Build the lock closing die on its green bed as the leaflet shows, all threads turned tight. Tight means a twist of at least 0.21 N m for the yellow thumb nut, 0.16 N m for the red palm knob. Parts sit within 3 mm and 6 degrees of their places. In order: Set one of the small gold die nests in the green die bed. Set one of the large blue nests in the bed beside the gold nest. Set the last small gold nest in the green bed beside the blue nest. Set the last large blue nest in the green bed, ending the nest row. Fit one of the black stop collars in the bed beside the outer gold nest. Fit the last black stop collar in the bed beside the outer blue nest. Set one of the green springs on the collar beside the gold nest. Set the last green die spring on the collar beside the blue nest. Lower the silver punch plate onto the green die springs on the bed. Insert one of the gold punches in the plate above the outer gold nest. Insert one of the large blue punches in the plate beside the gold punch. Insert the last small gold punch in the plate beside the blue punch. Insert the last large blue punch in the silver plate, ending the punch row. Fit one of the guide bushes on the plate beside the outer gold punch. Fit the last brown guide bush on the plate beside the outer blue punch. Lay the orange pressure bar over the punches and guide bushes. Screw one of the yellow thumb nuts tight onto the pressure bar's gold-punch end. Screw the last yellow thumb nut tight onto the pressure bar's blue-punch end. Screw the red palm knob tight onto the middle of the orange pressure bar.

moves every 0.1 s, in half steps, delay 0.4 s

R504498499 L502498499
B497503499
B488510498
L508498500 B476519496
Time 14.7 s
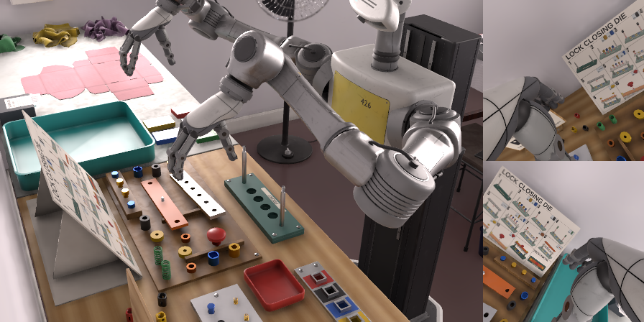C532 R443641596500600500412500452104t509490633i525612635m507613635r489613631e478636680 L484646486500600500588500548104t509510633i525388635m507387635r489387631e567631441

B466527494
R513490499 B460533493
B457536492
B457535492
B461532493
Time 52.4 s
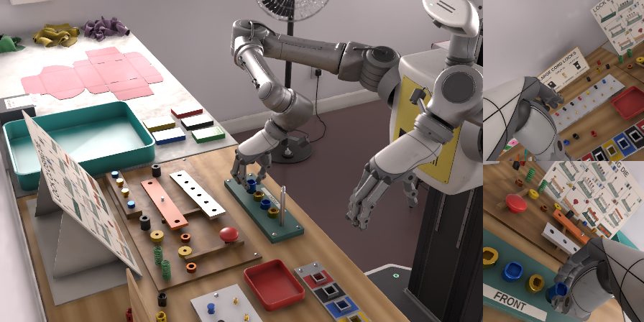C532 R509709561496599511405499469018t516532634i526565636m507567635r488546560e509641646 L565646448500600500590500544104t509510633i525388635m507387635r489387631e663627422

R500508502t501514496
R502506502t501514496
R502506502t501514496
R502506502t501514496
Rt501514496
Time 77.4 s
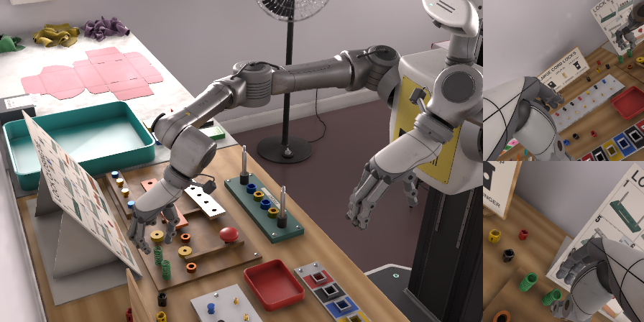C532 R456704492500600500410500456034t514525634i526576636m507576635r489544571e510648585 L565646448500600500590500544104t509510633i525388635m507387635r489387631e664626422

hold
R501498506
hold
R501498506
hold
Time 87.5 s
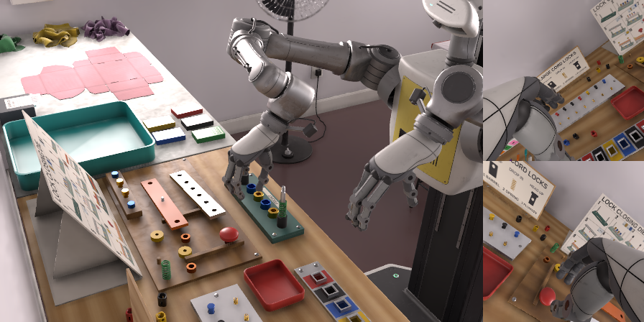C532 R505681510499600499410499456034t514526634i526576636m507576635r489543571e508628607 L565646448500600500590500544104t509510633i525388635m507387635r489387631e663627422

R417536445
R417536445498500502500
R424534451
R437530457
R458530474
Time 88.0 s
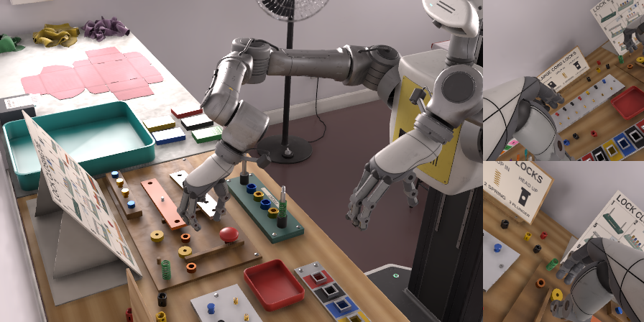C532 R481691494500600501410500456034t514526634i526576636m507576635r489543571e509637593 L565646448500600500590500544104t509510633i525388635m507387635r489387631e663627422

R478532488
R491526496
R500516500500500502500
R502506502
hold
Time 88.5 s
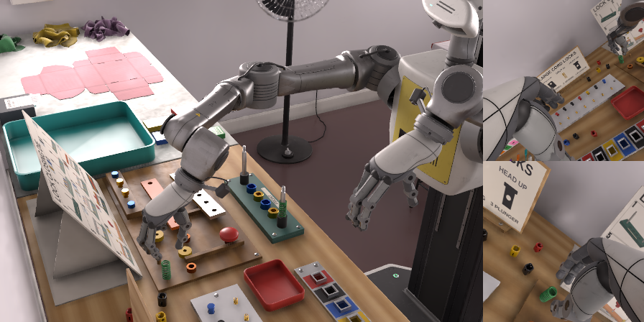C532 R463699482501600500410501456034t514526634i526576636m507576635r489544571e514646576 L565646448500600500590500544104t509510633i525388635m507387635r489387631e663627422

hold
R503510505i500498500m500499500
R503520505t501504500i500494500m500495500
R504522503
R502518502i499494500m500495500
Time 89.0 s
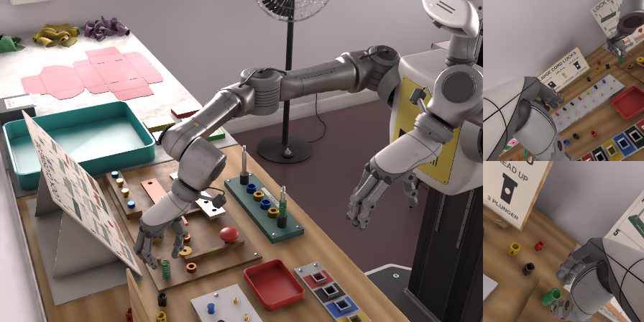C532 R461704481500600500410500456034t514526634i526576636m507576635r489544571e515648574 L565646448500600500590500544104t509510633i525388635m507387635r489387631e663627422

R502512502t500503501i499494500m500495500
R502506502t500503501i500494500m500495500
Rt501504500i500494500m500495500
Rt501506500i500494500m500495500
Rt501506500i500494500m500495500
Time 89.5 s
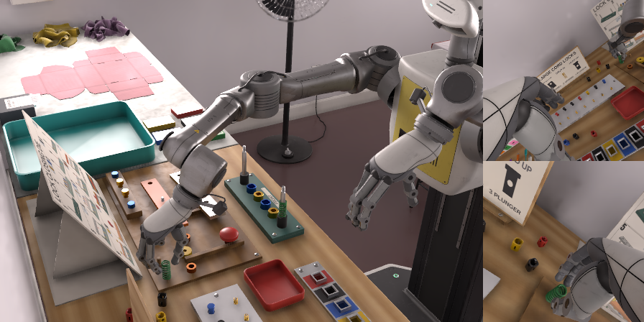C532 R462708481500600500410500456026t515529634i526570636m507571635r489544571e515650575 L565646448500600500590500544104t509510633i525388635m507387635r489387631e663627422

Rt500501500m500499500
R501494504t501506498i499497498m499498498r500500499
R501476504t501512496i499495497m499495497r500500497
R503452507t502515495m499494497
R512434523t501511497m500496498r500500497
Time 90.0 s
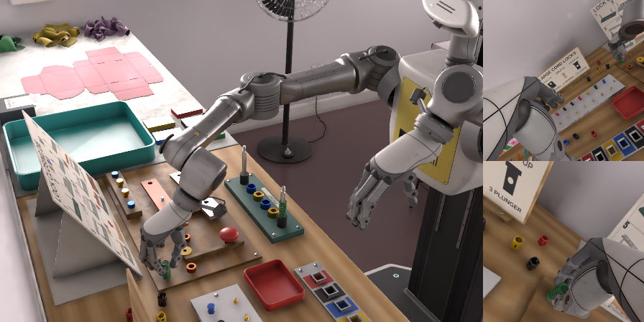C532 R461710481500600500410500456014t516533635i526562636m507565636r489544571e515651574 L565646448500600500590500544104t509510633i525388635m507387635r489387631e663627422

R522430543t501509497m500495498r500500497
R533442570t500509497i498494498r500500497
R541460592t501511497m500494498r500500497e467478599
R545470602t501513497i498493498m500493498r500501497
R547472603t501514496m500493497r500501497
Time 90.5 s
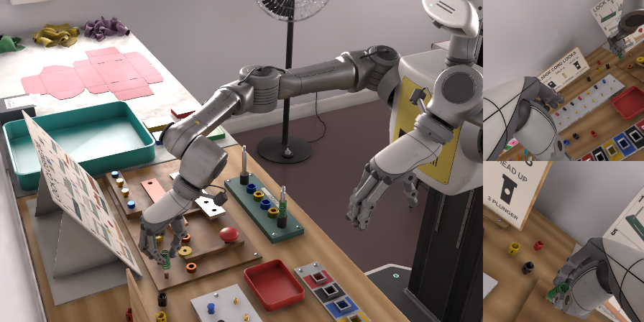C532 R462703482499600500410500456011t516535634i526561635m506564635r489544569e514646578 L565646448500600500590500544104t509510633i525388635m507387635r489387631e663627422

R548472601t501514496r500501497
R548472601t501513496r500501497
R548472601t501514496
R548472601t501514495r500501499
R546472601t501514495r500501499
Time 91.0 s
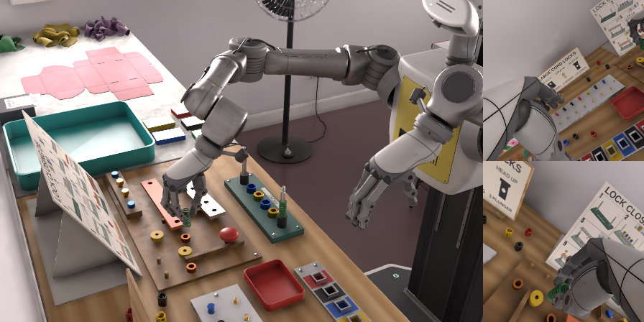C532 R473690506498600499410498456011t516535634i526561636m507564635r489544564e506637605 L565646448500600500590500544104t509510633i525388635m507387635r489387631e664626422

R546472601t500513496
R548472601t500513496
R548470601t500513496
R548470601t500513496
R546472599t500513496
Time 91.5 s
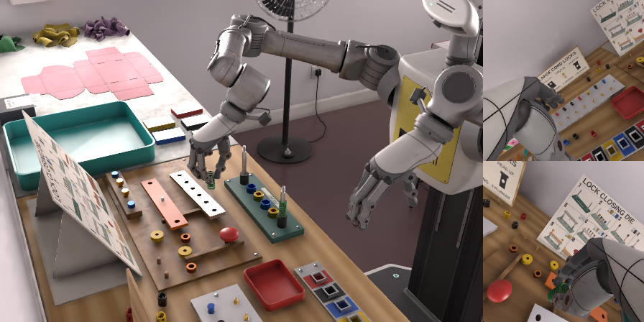C532 R486683533498600499410498456011t516535634i526560636m507564635r489546561e507631632 L565646448500600500590500544104t509510633i525388635m507387635r489387631e664626422

R542476590t500513496
R536482578t500513496
R526496556t500513496
R518512534t500513496
R508516514t500513496
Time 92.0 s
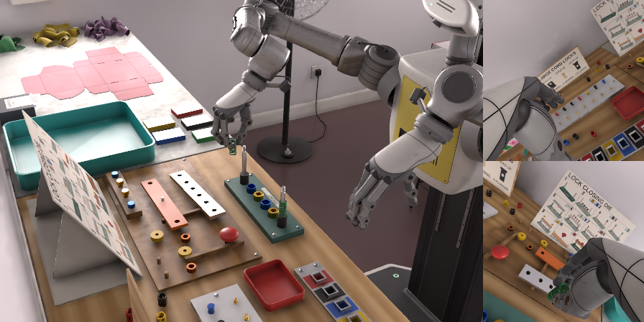C532 R498675559499600499410498456011t516535634i526560636m507564635r489546560e517625659 L565646448500600500590500544104t509510633i525388635m507387635r489387631e664626422

R503512505t500513496
R502506502500500498500t500513496
Rt500513496
Rt500513496
Rt500513496
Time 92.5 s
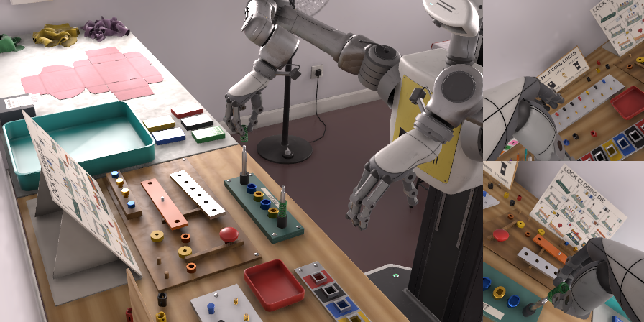C532 R504675572499600500410499456011t516535634i526560636m507564635r489546560e524625671 L565646448500600500590500544104t509510633i525388635m507387635r489387631e663627422

R502500500t500513496i498493497
R502502500500500502500t500513496
R504502501497500504500t500513496
R504502503497500504500t500513496
R504504503497500504500t500513496
R502504500497500504500t500513496
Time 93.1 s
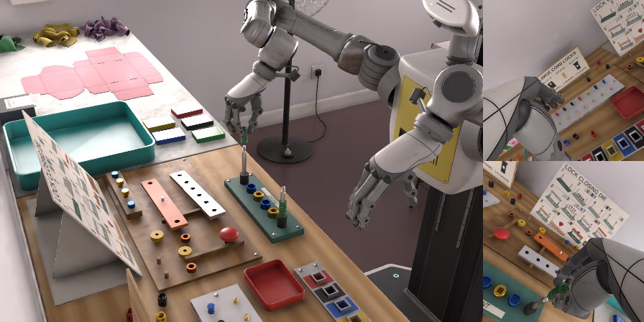C532 R504676572500600500410500456011t516535634i526560636m507564635r489546560e524625671 L565646448500600500590500544104t509510633i525388635m507387635r489387631e663627422

R502504500497500504500t500513496
R504508503t500513496
R502514502t499513496
R502522502t499513496
R502528500t499513496
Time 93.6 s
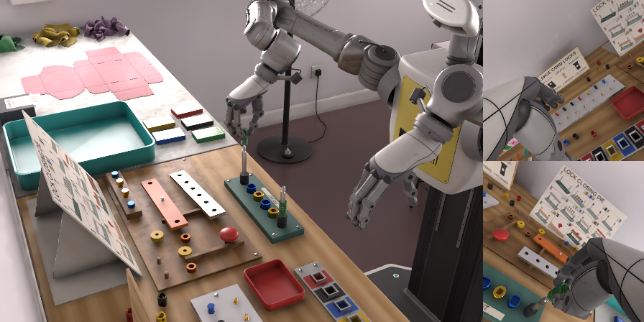C532 R505677572497600498410496456011t516535634i526560635m507564635r489546560e525625672 L565646448500600500590500544104t509510633i525388635m507387635r489387631e663627422

R502534500t499513496
R502544500t499513496
R502554502t499513496
R502558502t499513496
R502550502t499513496e491518492
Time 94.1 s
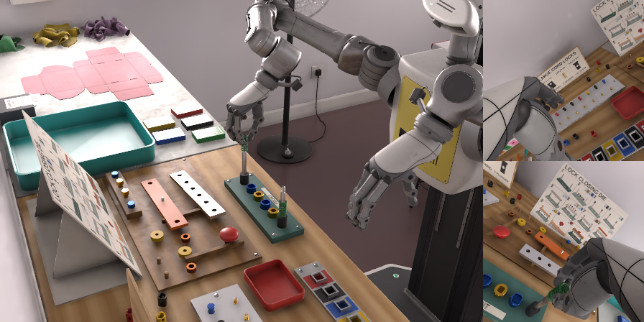C532 R505683572496600497410495456011t516535634i526560635m507564635r489546560e524627672 L565646448500600500590500544104t509510633i525388635m507387635r489387631e663627422

R502538502t499513496
R502524502t499513496
R502514502t499513496
Rt499513496
Rt499513497
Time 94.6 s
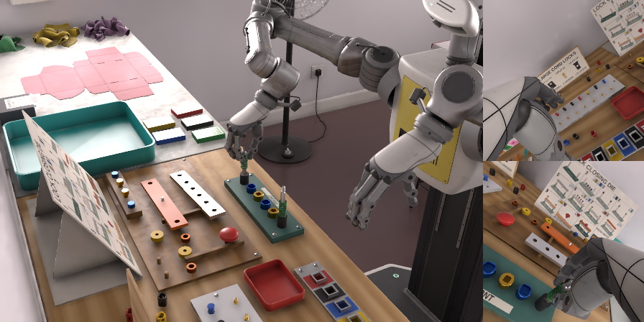C532 R505697572496600497410496456011t516535634i526561635m507563635r489546560e522633671 L565646448500600500590500544104t509510633i525388635m507387635r489387631e663627422

Rt499513497
Rt499513496
Rt499510497i499495498m500495498
Rt500503499i500498499m500498499
Rt500499500i500501500m500501500
R502498502
Rt500499500i499501500m500501500
Rt500499500
Rt500497500i500503500m500503500
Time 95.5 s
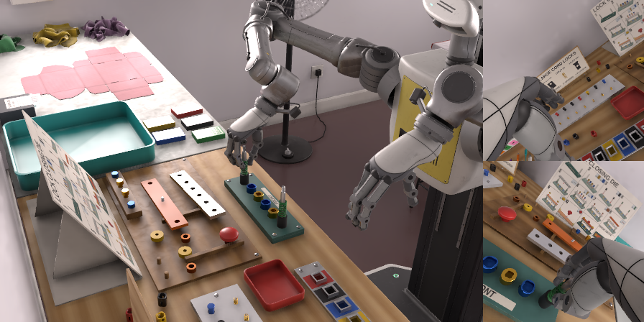C532 R505700572496600497410495456012t516534634i526561635m507564635r489546560e521635671 L565646448500600500590500544104t509510633i525388635m507387635r489387631e663627422

Rt499496500m500503500
Rt500498500i500503500
Ri500503500r500499503
R502486500t500499500i500506500m500503500r500499506
R502466500t499495500i500509500m500507500r500499506
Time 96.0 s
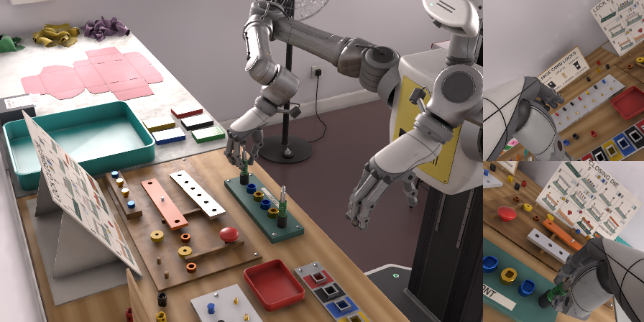C532 R505700572496600497410495456018t515532634i526564635m507567635r489546560e521634671 L565646448500600500590500544104t509510633i525388635m507387635r489387631e663627422

R499440496t499492500i500511500m500510500r500499506
R492416486t498490500i500511500m500511500r500499505
R480430466498498498500t498489500i500511500m500511500r500499504
R463472438499496496500i500508500r500499503
R442510432499494496500t499496500
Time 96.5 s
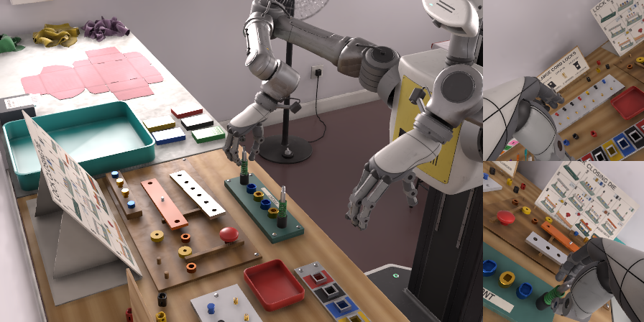C532 R505695572496600497410495456029t515527634i526573635m507573635r489545566e522633671 L565646448500600500590500544104t509510633i525388635m507387635r489387631e663627422

R422534448496494497500e472528458
R411546477496494497500
R407550498496496497500
R419558509496496499500
R441568511
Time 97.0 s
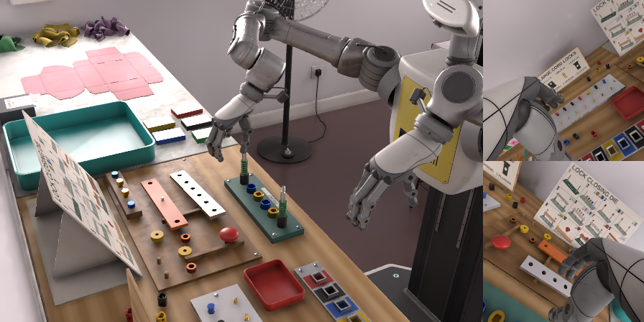C532 R494687559500600496412498453054t513515634i526586635m507586635r489543571e517631662 L565646448500600500590500544104t509510633i525388635m507387635r489387631e663627422

R466564508
R485550503498500500500
R497534504
R501522504500500502500
R502510502
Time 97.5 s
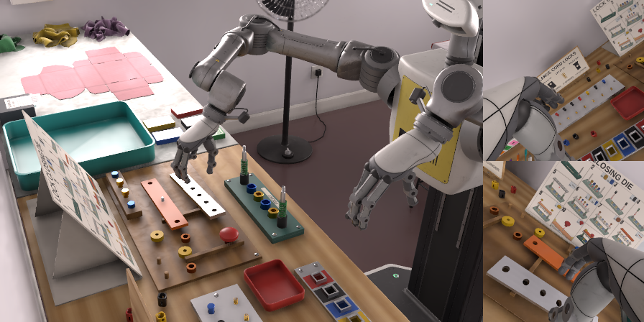C532 R473702558502600495413499450054t513515634i526586635m507586635r489543571e513641659 L565646448500600500590500544104t509510633i525388635m507387635r489387631e664627422

hold
R502500500
hold
hold
hold
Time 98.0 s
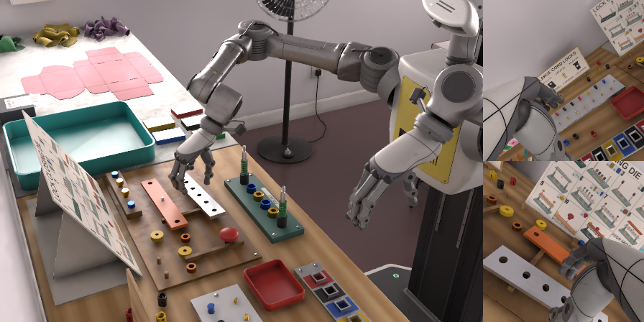C532 R472709558502600494414499450054t513515634i526586635m507586635r489543571e513645659 L565646448500600500590500544104t509510633i525388635m507387635r489387631e664627422

hold
R502498500
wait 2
R502508500t501503500i500498500m500498500
R502518500t501507500i500495500m500495500
R502522500t501506500i500495500
R502518500t501505500i500495500m500495500
R502512500t501504500i500495500m500495500
R502506502t500499500i500495500m500495500
Ri500495500m499500500
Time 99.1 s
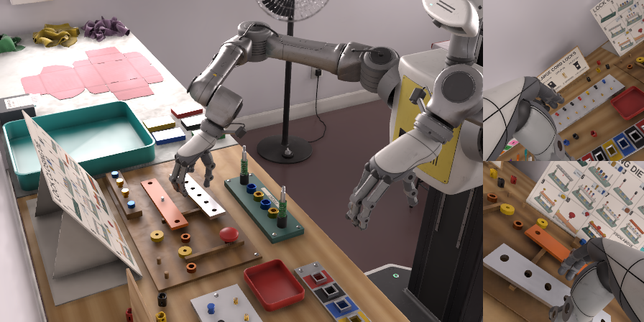C532 R472712558502600494414499450050t513518634i526584635m507584635r489543571e513646658 L565646448500600500590500544104t509510633i525388635m507387635r489387631e663627422

Rt500507499i499497499m499498499
R502500500t502520496i499494498m499494498r500500497
Rt503530492i499489497m500488496
R502496500t503530492i499487497m500487496r500500497
R502476500t502529492i498486497m500486496r500500497
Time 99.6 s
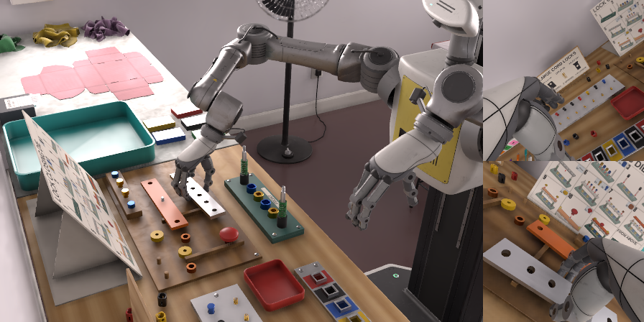C532 R472715558502600494414499450042t514520634i526578636m507578635r489543571e512648658 L565646448500600500590500544104t509510633i525388635m507387635r489387631e663627422

R504452501t502528492r500500497
R513424498t502528492r500500497
R527406495t502528492r500500497
R549406491502502500500t502528492r500501497
R568416487504504501500t502528492r500501497e501452484
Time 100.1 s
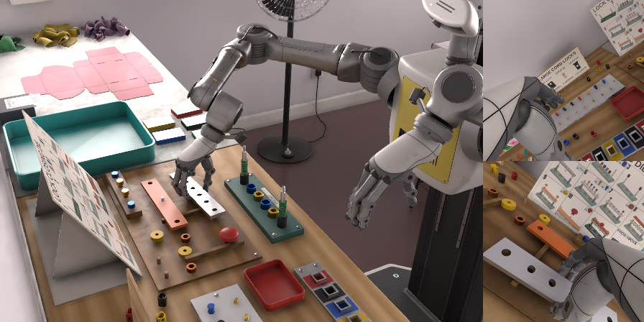C532 R472713558502600494414499450038t514523634i526578635m507578635r489543568e513647658 L565646448500600500590500544104t509510633i525388635m507387635r489387631e663627422

R585434482504504501500t502528492e498456477
R596450478504504501500t502528492i499486497r500501498e494466468
R602460477504506499500t502528492e491466462
R602464479504504499500t502528492r500501499e491468453
R593466481506504501500t502528492m499486495r499502499
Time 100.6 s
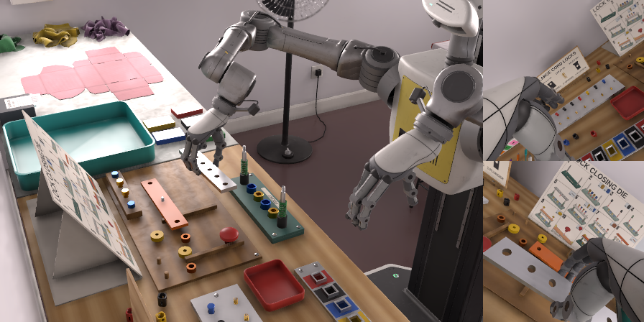C532 R480694556501600495413499451038t514523634i525578635m507578635r489544563e514636658 L565646448500600500590500544104t509510633i525388635m507387635r489387631e664627422

R578474485t502528492
R555492488502502498500t502528492
R534508494502502498500t502528492
R516514499t502528492
R506510499t502528492
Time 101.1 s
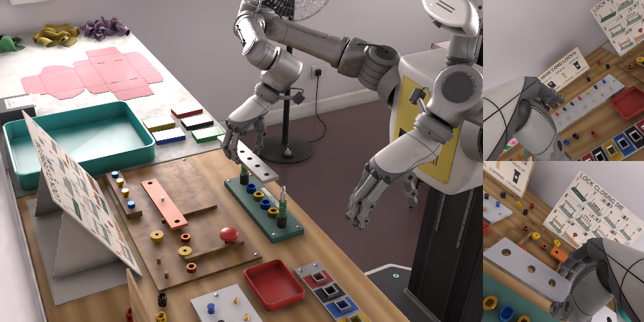C532 R508681550500600498411499455038t514523634i526578635m507578635r489546561e512627648 L565646448500600500590500544104t509510633i525388635m507387635r489387631e663627422

R502504502t502528492
R502500502t502528492
Rt502528492
Rt502528492
Rt502528492
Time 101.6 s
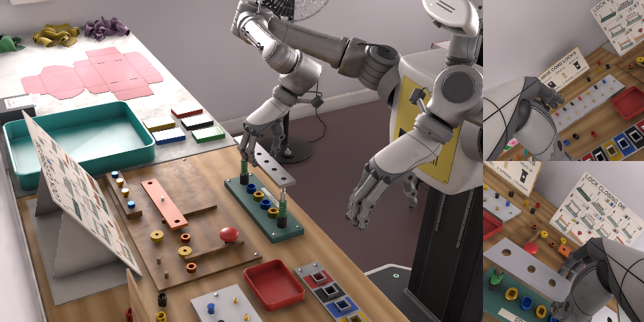C532 R516682548500600500410500456038t514523634i526578635m506578635r488547560e511626642 L565646448500600500590500544104t509510633i525388635m507387635r489387631e663627422

R502502502500500502500t502528492
R504508503t502528492
R504512503t502528492
R502514502t502528492
R502516502t501528492
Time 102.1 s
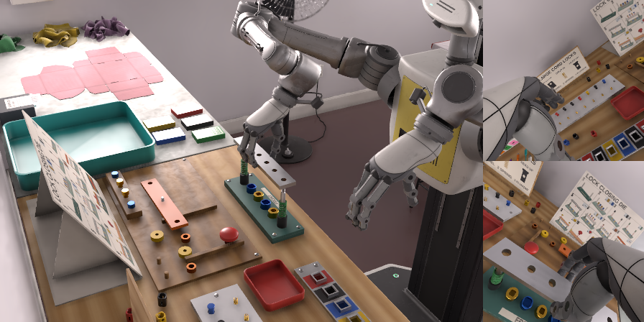C532 R516683548500600500410500456038t514523634i526578635m506578635r488547560e511626642 L565646448500600500590500544104t509510633i525388635m507387635r489387631e663627422

R502520502t501528492
R502524502t501528492
R502524502t501528492
R502524502t501528492
R502522502t501528492
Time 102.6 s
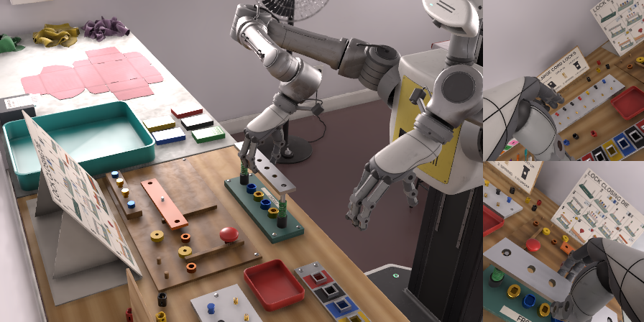C532 R516687548500600500410500456038t514523634i526578635m506578635r488547560e510628641 L565646448500600500590500544104t509510633i525388635m507387635r489387631e663627422

R502516502t501528492
R502512502t501528492
Rt501528492
Rt501528492
Rt501528492
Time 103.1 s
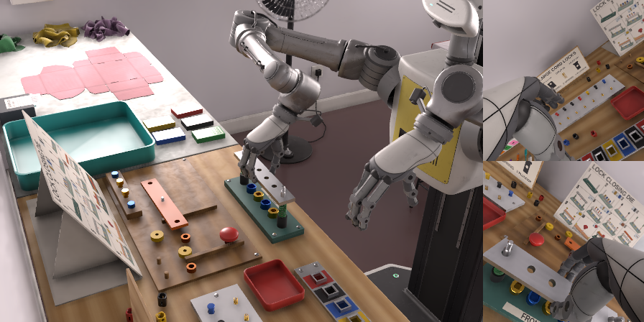C532 R516695548500600500410500456038t514523634i526578635m506578635r488547560e509632641 L565646448500600500590500544104t509510633i525388635m507387635r489387631e663627422

Rt501528492
R502500502t501521495i499489498m500489497
Rt500507499i500496499m500496499
Rt500499500i500501500m500501500
R502498502
R502496502i500501500m500501500
R502486502t500499500i500501500
R502474502t500498500i500503500m500503500
R502480502t499494500i500506500m500507500r500499503
R500492500t499495500i500505500m500506500r501497507
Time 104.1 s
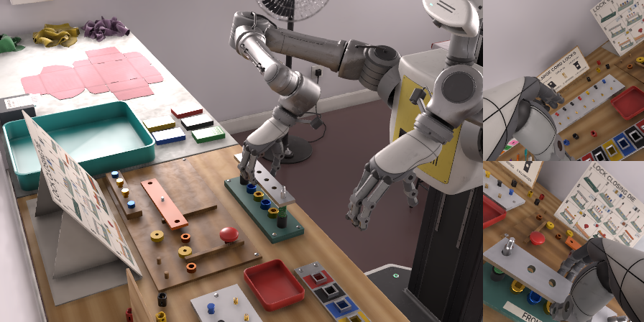C532 R516696548499600500410499456041t514521634i526579635m507579635r488547560e509633641 L565646448500600500590500544104t509510633i525388635m507387635r489387631e663627422

R500498500m500503500r501497507
Rt500499500r500498507
R502496502t501504500i500498500m500498500r500499505
R498478502t501506500i500495500m500495500
R487464502r500500502
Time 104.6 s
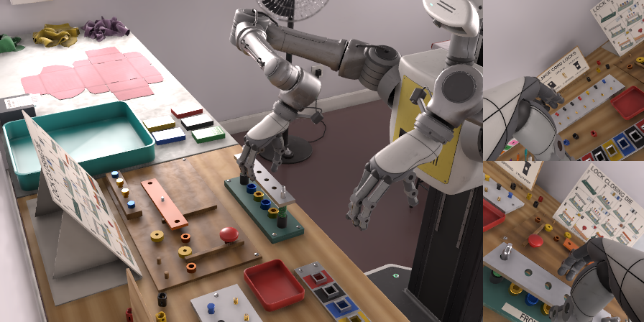C532 R516692548499600500410499456052t513517634i526585635m507585635r489546563e509631641 L565646448500600500590500544104t509510633i525388635m507387635r489387631e663627422

R456474504500502500500t501504500i500495500m500495500
R422496505500504500500i500498500m500499500
R401510507498506500500t501511498i499495499m500495499r500500498
R397512507t500501500i500499500m500498500r501500500
R397512507500504502500t500505499i499497499m500497499r500500499
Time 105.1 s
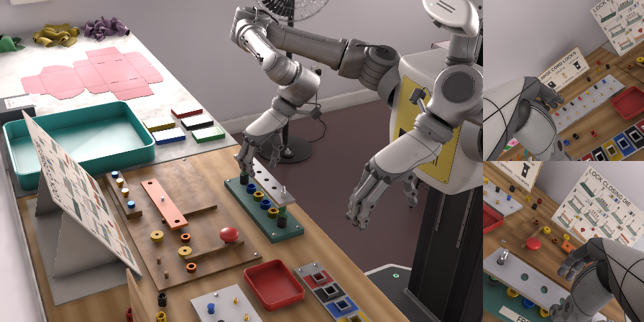C532 R515688548499600500410499456045t514521634i526581635m507582635r489543571e510629642 L565646448500600500590500544104t509510633i525388635m507387635r489387631e663627422

R399514507500506502500t499496501i500501501m500501501r500500501
R399516507e496516497
R397514507498504502500
R395512504498506502500
R397514505500506502500t500499500
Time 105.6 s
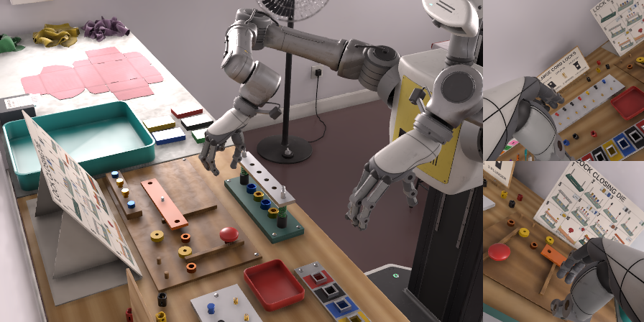C532 R489690549500600500409500460035t515526634i525577635m507577635r490543571e510633647 L565646448500600500590500544104t509510633i525388635m507387635r489387631e663627422

R397516505500504502500
R397514507500504502500
R399514505499506504500
R401514505499506504500
R411514505
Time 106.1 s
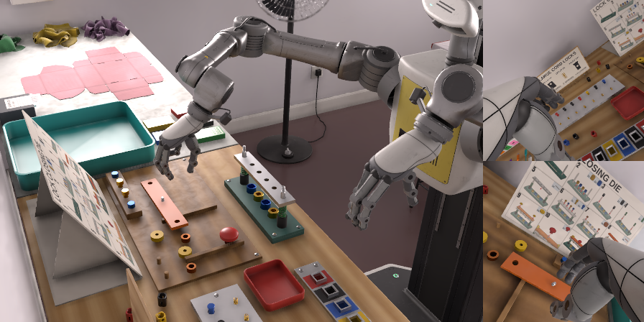C532 R461694551501600500407501464038t514524634i525578636m507578636r489543571e509638644 L565646448500600500590500544104t509510633i525388635m507387635r489387631e663627422

R428514502498504502500
R453518501
R475522501
R492518500
R500512502
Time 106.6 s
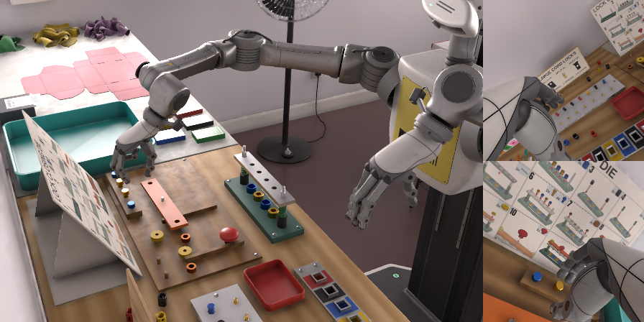C532 R434698552501600501405501468039t514523634i525578636m507578636r489543571e506644633 L565646448500600500590500544104t509510633i525388635m507387635r489387631e664627422

hold
R502500500
R502498500
hold
R502500500t500502500i500497500m500498500
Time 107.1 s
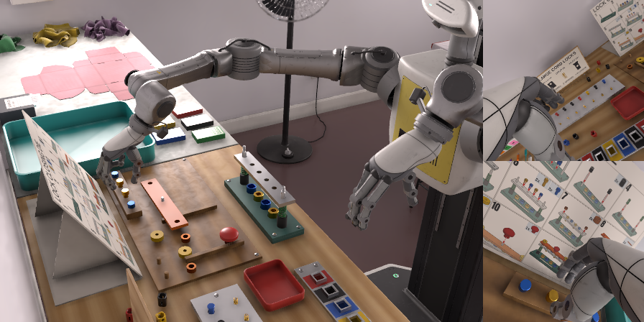C532 R426703552501600500405501469039t514523634i525578636m507578636r489543571e505648629 L565646448500600500590500544104t509510633i525388635m507387635r489387631e664627422

R502510500t501505500i500494500m500494500
R504518501i500494500
R504520501t501505500i500493500m500494500
R502518502t501504500i500493499m500494499
R502514502t501504500i500493499m500494499
R502508500t501504500i500494500m500495500
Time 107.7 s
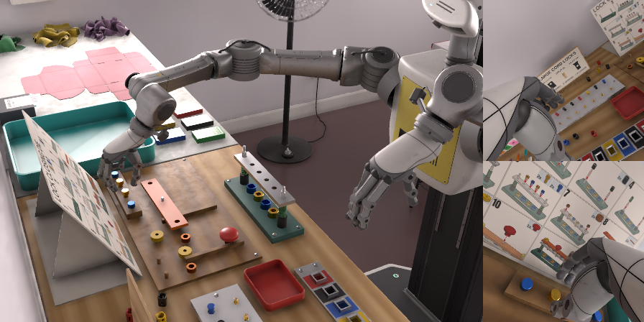C532 R426705552500600500405500469034t514525634i525575636m507576636r489543571e505649629 L565646448500600500590500544104t509510633i525388635m507387635r489387631e664627422

Rt501504500i500496500m500496500
R502498502t501504500i500496500m500496500
Rt501504500i500495500m500495500
Rt500499500i500495500m501500500
Rt500502500i500499500m500499500
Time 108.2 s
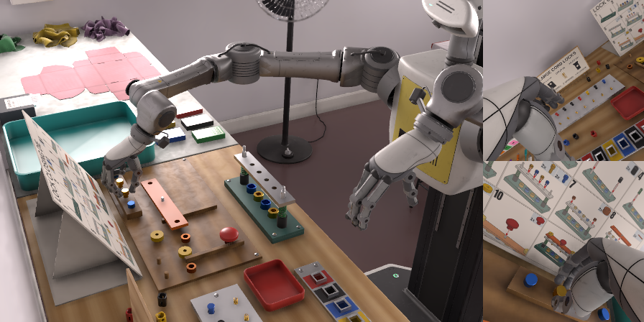C532 R426709552501600500405500469017t516532634i525564635m506566635r489543571e505651629 L565646448500600500590500544104t509510633i525388635m507387635r489387631e664627422

Rt501508498i499499499m500497498r500500499
Rt502514496i499497498m499494497r500500497
Rt501512497m500495498
R502494500t501511497i499495498m500494498r500500497
R502476500t501510498r500500497
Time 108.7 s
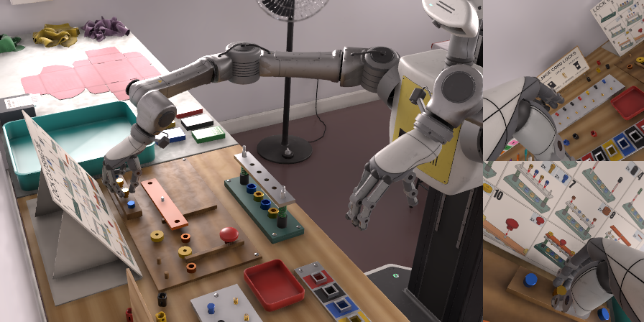C532 R426709552500600500405500469013t516533635i526560636m507564636r489543571e505651629 L565646448500600500590500544104t509510633i525388635m507387635r489387631e664627422

R506454501t501510497r500500497
R523436498t501510497r500500497
R544430494t501511496m499493497r500501497
R571448491t501512496i499494498r500501497
R594468486502500500500t501514496m499492496r500501497
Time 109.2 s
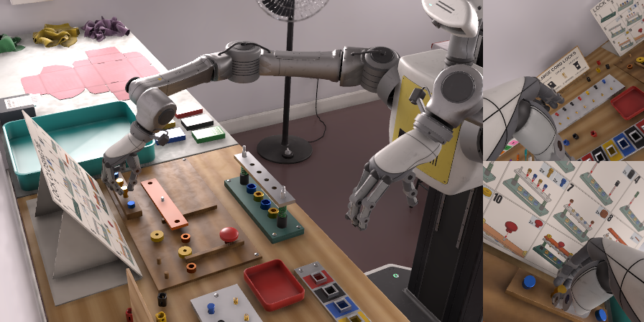C532 R426706552500600500405500469011t516535634i525561635m507564636r489543567e505650629 L565646448500600500590500544104t509510633i525388635m507387635r489387631e664627422

R605478484t501514496i499493498
R607480482t501514496r500501498
R607482484t501514496
R607480484t501514496r500502499
R607480484t501514496
